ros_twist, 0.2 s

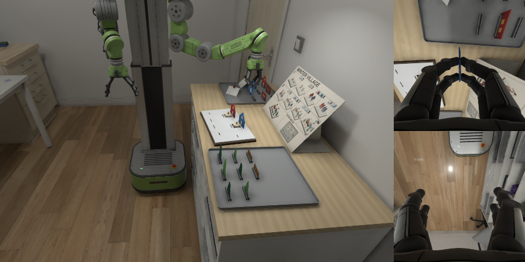R 367 -125 1006, 0 0 -100, 0 100 0, 126, tips 18 -74 147, 18 74 147, -18 74 147, -18 -74 147. L 299 592 1011, 0 3 -100, -3 100 3, 0, tips 19 7 146, 18 -6 146, -18 -5 146, -18 7 146. Base. Camera 1489 129 1524, -82 10 -57, 11 99 3

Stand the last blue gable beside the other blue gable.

right_twist: {linear: {x: 0.002, y: 0.002, z: 0.000}, angular: {x: 0.00, y: 0.00, z: 0.00}}
right_gripper: {position: 0.126}
right_thumb: {thumb_x: 0.000, thumb_y: 0.000, thumb_z: 0.000}
right_index: {index_x: 0.000, index_y: 0.000, index_z: 0.000}
right_middle: {middle_x: 0.000, middle_y: 0.000, middle_z: 0.000}
right_ring: {ring_x: 0.000, ring_y: 0.000, ring_z: 0.000}
left_twist: {linear: {x: 0.192, y: -0.134, z: 0.035}, angular: {x: 0.02, y: 0.02, z: 0.04}}
left_gripper: {position: 0.000}
left_thumb: {thumb_x: 0.000, thumb_y: 0.000, thumb_z: 0.000}
left_index: {index_x: 0.000, index_y: 0.000, index_z: 0.000}
left_middle: {middle_x: 0.000, middle_y: 0.000, middle_z: 0.000}
left_ring: {ring_x: 0.000, ring_y: 0.000, ring_z: 0.000}
cmd_vel: {linear: {x: 0.000, y: 0.000}, angular: {z: 0.00}}
